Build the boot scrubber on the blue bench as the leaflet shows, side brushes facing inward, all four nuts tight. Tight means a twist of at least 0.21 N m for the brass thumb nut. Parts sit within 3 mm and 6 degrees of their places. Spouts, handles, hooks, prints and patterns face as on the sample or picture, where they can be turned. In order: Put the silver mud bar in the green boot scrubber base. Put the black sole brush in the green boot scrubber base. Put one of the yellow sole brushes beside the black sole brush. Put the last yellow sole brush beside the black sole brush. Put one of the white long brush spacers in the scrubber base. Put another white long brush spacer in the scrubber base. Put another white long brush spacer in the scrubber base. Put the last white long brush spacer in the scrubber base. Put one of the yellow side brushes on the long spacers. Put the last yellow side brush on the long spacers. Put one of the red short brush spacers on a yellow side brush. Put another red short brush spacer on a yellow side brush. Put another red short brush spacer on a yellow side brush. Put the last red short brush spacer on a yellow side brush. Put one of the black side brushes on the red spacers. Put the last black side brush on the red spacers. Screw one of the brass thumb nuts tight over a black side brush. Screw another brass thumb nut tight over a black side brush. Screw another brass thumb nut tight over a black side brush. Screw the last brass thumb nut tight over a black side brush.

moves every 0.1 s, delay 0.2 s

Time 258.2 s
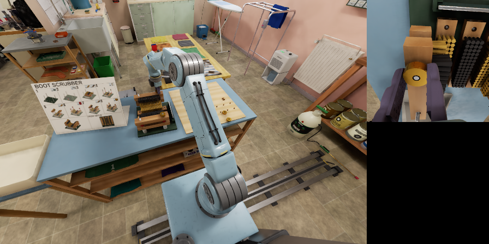C552 R461633419500600501542501409027e501558352 E481552

R493501502500555500500
R493501504500556500500
R494501505500557500500
R495501506500556500500
R496500507500556500500
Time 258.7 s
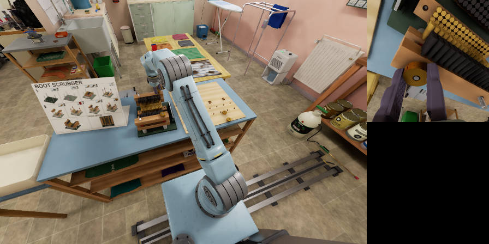C552 R458633419500600501443501418027e493559349 E481552

R498501508500557500500
R499501508500558500500
R501500508500559500500
R503500508500559500500
R504500507500558500500
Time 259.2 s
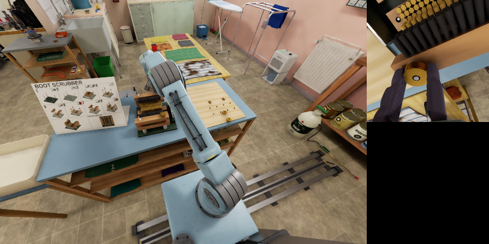C552 R456633422500600501401500511027e485563347 E481552

R505500506500558500500
R507500505500559500500
R507500503500559500500
R507500502500559500500
R507500500500558500500
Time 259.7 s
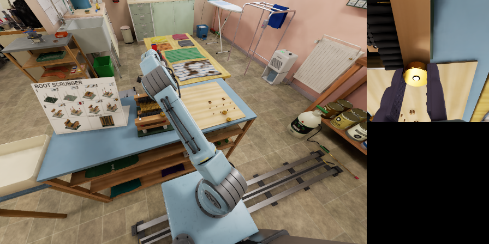C552 R458633424500600501466499594027e480568346 E481552

R507500498500557500500e485508493
R506501497500559500500
R505501496500558500500
R504501495500557500500
R502500494500557500500
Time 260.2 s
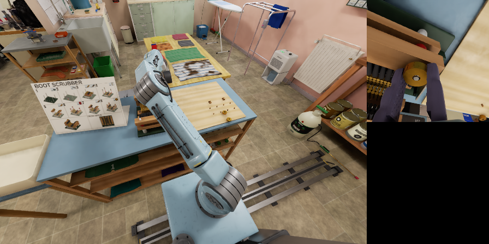C552 R462633424500600501569499572027e472571343 E481552

R501500494500554500500
R500500495500542500500
R500500497500528500500
R500500499500514500500
R500500500
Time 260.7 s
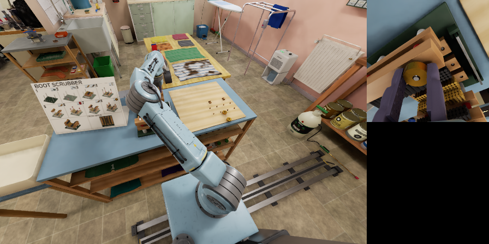C552 R463633421500600501598500482027e465576338 E481552

hold
R500500500500500500500
R500500500500500500512
hold
hold
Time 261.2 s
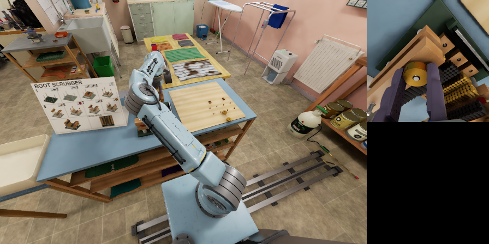C552 R463633420500600501595500470027e464577338 E481552

hold
R501500501500496500500
R503500502500485500500
R505500503500471500500
R503500506500458500500
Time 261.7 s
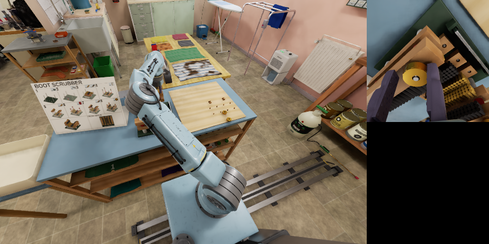C552 R463633421500600501597500475039e464577338 E481552

R500500508500449500500
R497500509500446500500
R495499508500445500500
R494500507500444500500
R493500504500446500500
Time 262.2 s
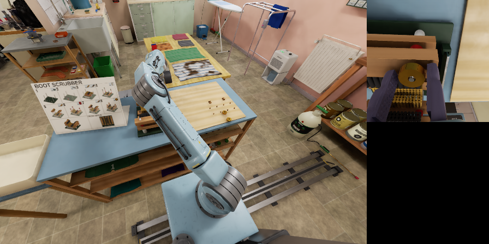C552 R464633424500600501581499559039e471572342 E481552

R492500503500446500500
R491500502500446500500
R491500500500446500500e506499504
R491500498500445499500
R492500496500445499500
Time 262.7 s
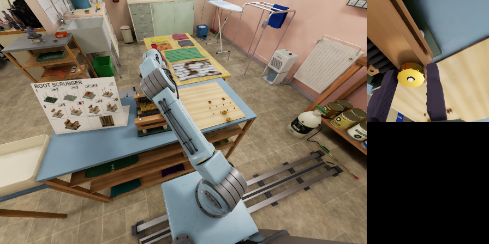C552 R459633426500600501490499600039e478570347 E481552

R494500495500446500500
R495500493500446500500
R495500492500445500500
R497500491500446500500
R499500491500446500500
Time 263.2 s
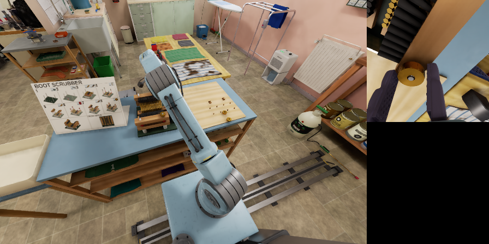C552 R456633424500600501409500541039e482567348 E481552

R502500491500445499500
R503500492500446499500
R505500492500445500500
R506499494500445500500
R508500495500445500500
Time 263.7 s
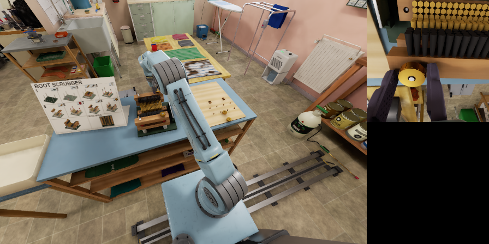C552 R456634419501600501418501442039e489561348 E481552

R508500496500446500500
R509500498500446500500
R508500501500445500500
R508500502500446500500
R508500503500448500500
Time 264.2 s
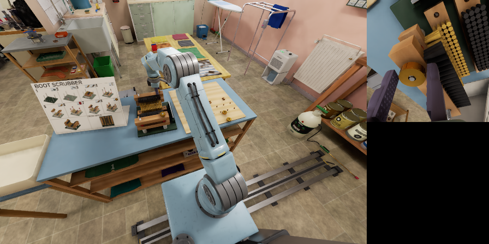C552 R460633417500600502510502401039e498557350 E481552

R507500505500448500500
R505500507500451500500
R503500506500460500500
R500500505500472500500
R498500503500485500500
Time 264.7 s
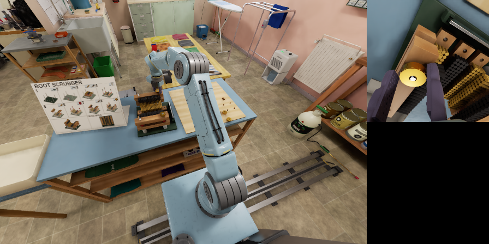C552 R464633419500600502587501451039e507558354 E481552

R497500501500495500461
hold
hold
hold
hold
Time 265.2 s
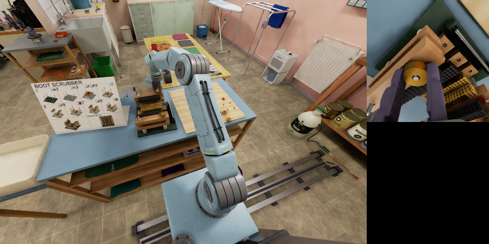C552 R463633421500600502595500470027e507559356 E481552

hold
R499501499500512500500
R498501498500525500500
R497501497500538500500
R496501496500548500500
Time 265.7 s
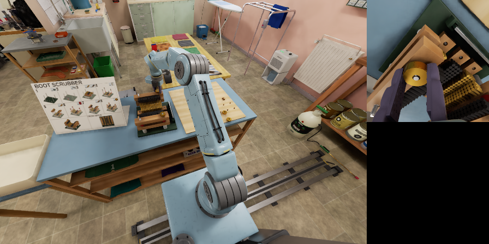C552 R463633420500600502591500458027e507559355 E481552

R495501497500552500500e484497491
R494501498500553500500
R493501499500554500500
R493501500500556500500
R493501502500555500500
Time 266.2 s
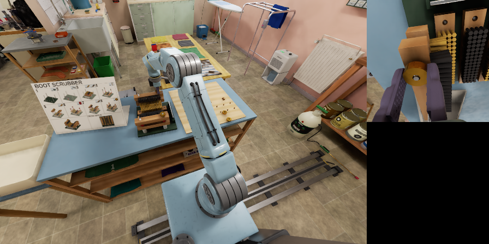C552 R461633418500600501522501402027e500557351 E481552

R493501503500555500500
R494501505500555500500
R495501506500555500500
R496501507500555500500
R497501507500554500500
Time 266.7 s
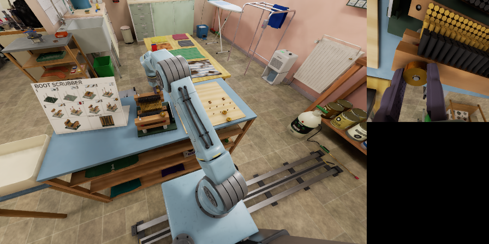C552 R457633419500600501426501433027e492559349 E481552

R499501508500555500500
R500501508500555500500
R502501508500556500500
R503501507500556500500
R504501506500555500500
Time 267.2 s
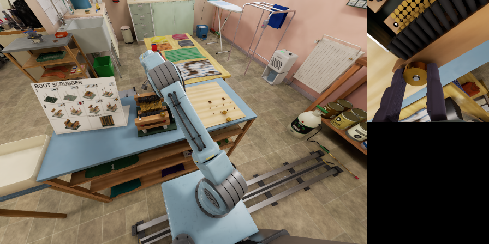C552 R456633422500600501405500530027e485564348 E481552

R505501505500555500500
R506501504500555500500
R507500503500556500500
R507500501500555500500e487507495
R507500500500555500500
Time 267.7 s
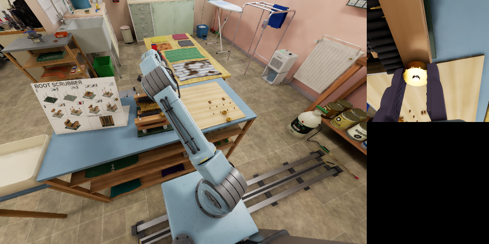C552 R459633425500600501478499598027e480568347 E481552

R506500499500555499500
R506500497500555499500
R505500496500556500500
R504500495500557500500
R502500494500558500500
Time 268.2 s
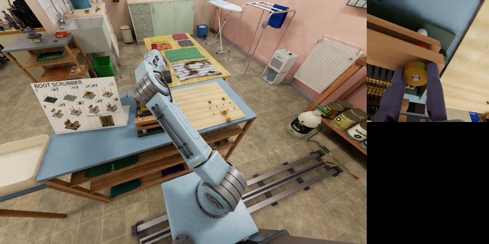C552 R462633424500600501573499569027e473571343 E481552

R500501493500555500500
R499501494500547500500
R499501495500535500500
R499500497500520500500
R498500499500508500500
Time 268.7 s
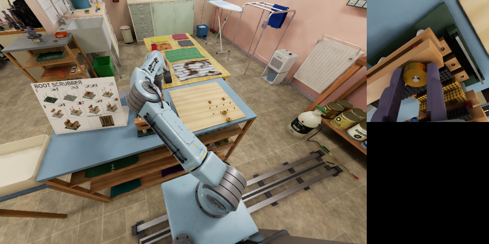C552 R463633421500600501598500479029e466576339 E481552

hold
hold
R499500500500500500510
R499500500500500500508
hold
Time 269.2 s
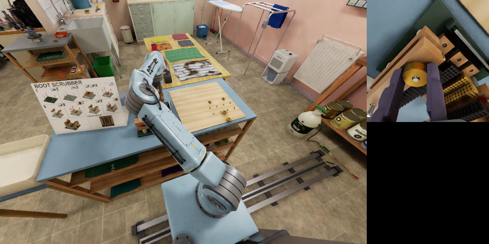C552 R463633420501600501595500468029e464577338 E481552

hold
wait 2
R500487499
R505475498500497500504
R521475496500488500500
R537487495500478500500
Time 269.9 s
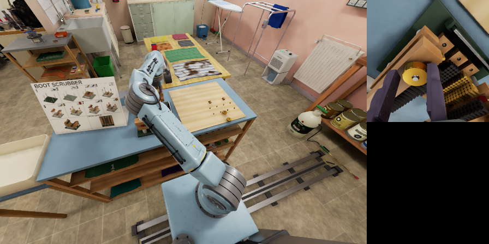C552 R463632420501600501594499467037e464576338 E481552

R547500495500472500500
R551510494499469500500
R552516494499469500500
R551515494500470500500e521484506
R551515493500469500500
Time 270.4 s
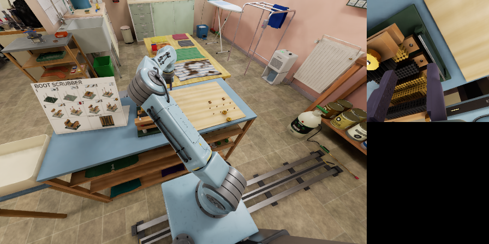C552 R483627417501600501600499508041e473563337 E481552

R552516493500468500500
R553515494500468500500
R550514494500469500500
R550515494500469500500
R552515494500469499500
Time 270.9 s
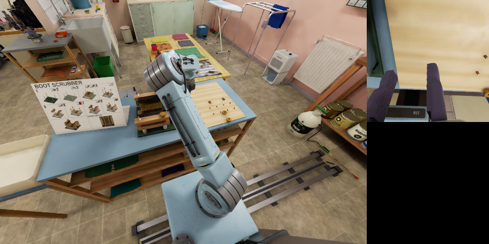C552 R512636414500600501578499562041e488554341 E481552

R552515494500469499500
R550515493500469500500
R551515493499469500500
R552515494500469500500
R552515494500469500500
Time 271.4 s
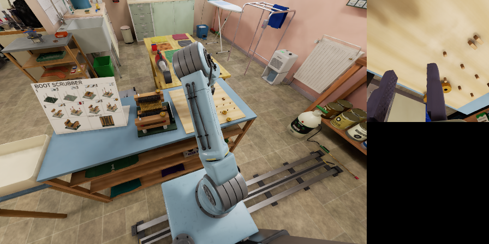C552 R540644410501600501530499596041e509550348 E481552

R549514494500471500500
R539512495500476500500
R529508496500483500500
R514504498500491499500
hold
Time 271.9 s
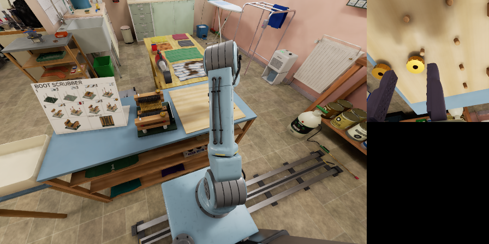C552 R567652407500600501475499597041e531551353 E481552

hold
hold
R500508500
R500516500
R500519500
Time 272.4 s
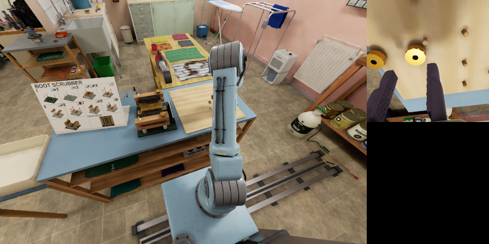C552 R571653406501600501468500595041e534551353 E481552

R500518500
R500515500
R500511499
R501505498
R501502497
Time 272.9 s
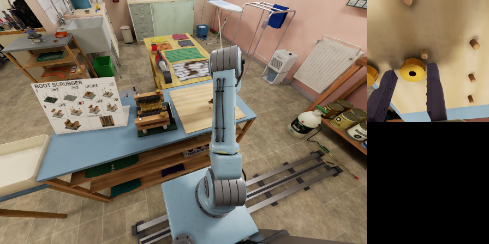C552 R571663406501600501468500595041e535556357 E481552

hold
hold
R500499501500500500460
hold
R500500500
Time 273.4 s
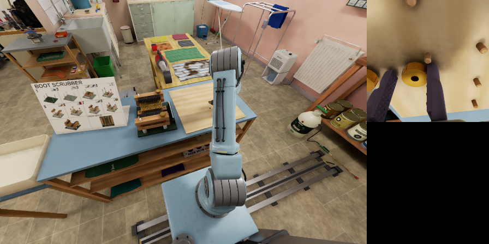C552 R571664405501600501468500595041e536556358 E481552

hold
hold
hold
R500491500
R499481499500499500500
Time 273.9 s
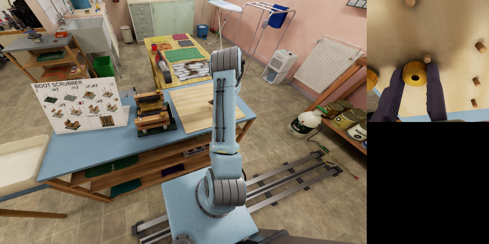C552 R571664406501600501468500595029e536556358 E481552

R492471497500495500500
R482467494500489500500
R468472488500480500500
R456479484500473500500
R450483483500469500500
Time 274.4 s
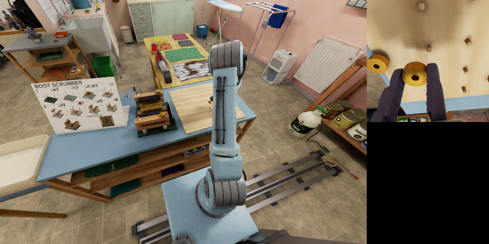C552 R568654405501600501463500593029e533549351 E481552

R451485482499469500500
R451485482499469500500
R452485483500470500500
R451485483500469500500
R450485482500469500500
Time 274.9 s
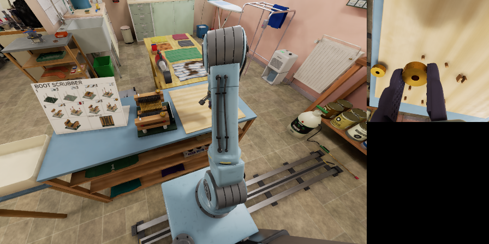C552 R541643395501600501417500556029e525537337 E481552

R451485482500470500500
R451485483500470500500
R450484482500469500500
R450485482499468500500
R451485482499469500500
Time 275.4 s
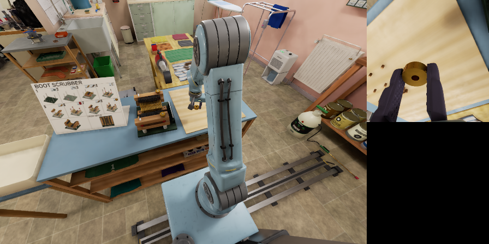C552 R514635386501600502400501501029e519529324 E481552

R451485483500470501500
R451484483500469501500
R451485483500469500500
R450485482500469500500
R452485482500470500500
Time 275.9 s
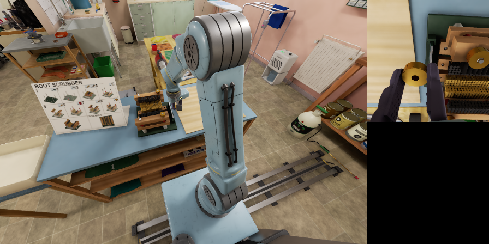C552 R487626376500600501417501444029e514527316 E481552

R451485483500469500500
R451486483500470500500
R450486482500469501500
R453491483500471501500
R465510488500478500500
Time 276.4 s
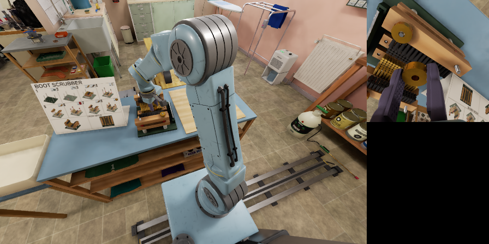C552 R459618366500600502463502407029e508527314 E481552

R477528492499486500500
R489530497499493500500
R497523499
R501511500
R501503500
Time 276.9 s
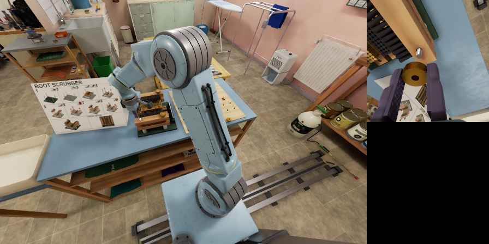C552 R442625360500600501499501400029e499533318 E481552

hold
R500500500
hold
R500502500
R501504500
R501505500
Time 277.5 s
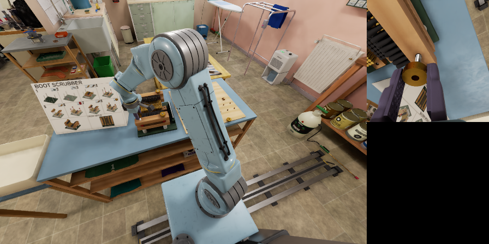C552 R442628360500600501499501400029e498533319 E481552

R500505500
R500507500501500501500
R500508500
R500507500500500500500
R500504500
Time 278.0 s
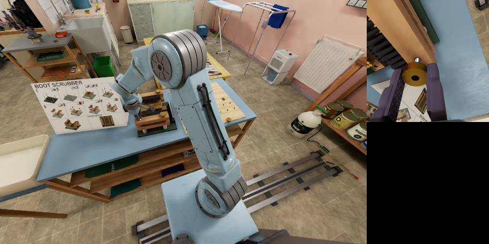C552 R442630360499600501499501400029e497534320 E481552

R500502501
R500501501
hold
hold
R499500501500512500500
R497500501500526501500
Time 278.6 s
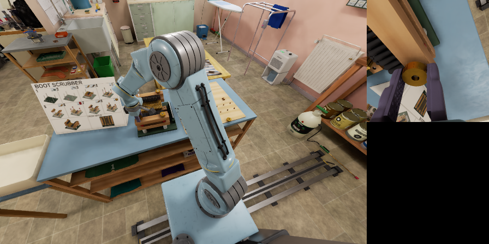C552 R442633360499600501499501400029e497535321 E481552

R496500502500539501500
R495500503500550500500
R495500505500556500500
R495500506500556500500
R497500506500556500500
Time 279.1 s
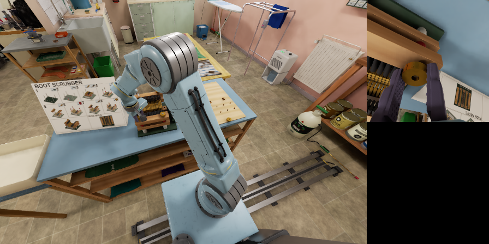C552 R440632361499600502437501422029e493535318 E481552

R498500507500556500500
R499500507500557500500e483505489
R501500507500557500500e484505488
R502500507500555500500
R503500506500555500500
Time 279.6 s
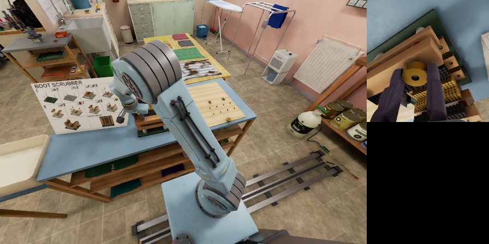C552 R439632364500600502402500519029e484537312 E481552

R504500506500556500500
R505500505500555500500
R506500503500556500500
R506500502500556500500
R506500500500555500500
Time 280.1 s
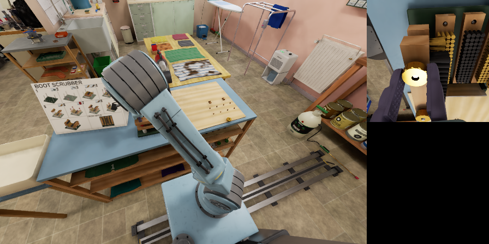C552 R441632367501600501469499595029e477540307 E481552

R506500499500556500500
R506500498500556500500
R505500497500557500500
R504500496500555500500
R503500495500555500500
